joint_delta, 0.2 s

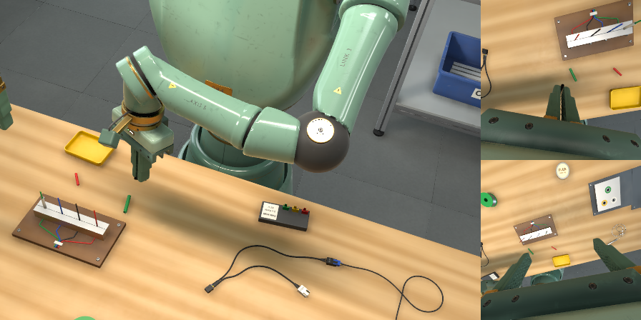R joints 99 48 -82 96 135 -123 91, 508 -260 276, 0 0 -100, 0 -100 0, 110. L joints 75 7 -88 103 99 -116 111, 391 -43 112, 14 -1 -99, -37 -93 -5, 4. Torso joints 325. Camera 946 325 914, -62 -21 -75, -39 92 8

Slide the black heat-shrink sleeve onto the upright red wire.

L496504490541358518543496
